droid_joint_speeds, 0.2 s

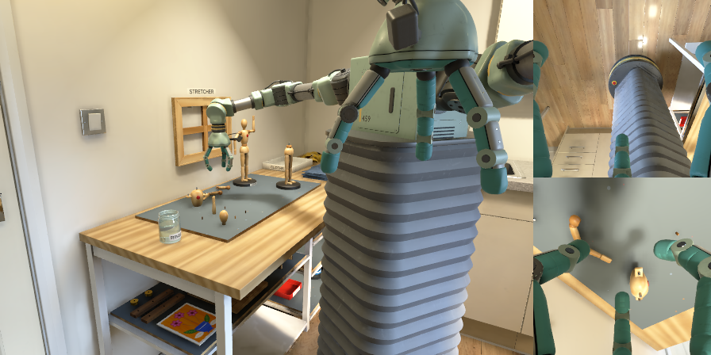R joints 62 84 -76 73 -117 93 83, 358 -662 164, -3 0 -100, 53 85 -2, 71, tips 0 -44 146, 37 21 146, -38 22 146. L joints 121 67 -105 88 -126 131 -52, 454 472 407, 0 1 -100, 91 -42 -1, 142, tips 0 82 147, 71 -41 147, -71 -41 147. Torso joints 486. Base. Camera 722 735 475, -37 -90 -24, -92 38 0

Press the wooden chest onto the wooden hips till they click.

[0.23, -0.63, -0.12, -0.67, -0.11, 0.02, -1.18, 0.50, 0.000, 0.000, 0.000, 0.000, 0.000, 0.000, 0.000, 0.000, 0.000, 0.00, 0.00, 0.00, 0.01, 0.00, 0.00, 0.00, 0.00, 0.000, 0.000, 0.000, 0.000, 0.000, 0.000, 0.000, 0.000, 0.000, 0.001, 0.000, 0.000, 0.00]
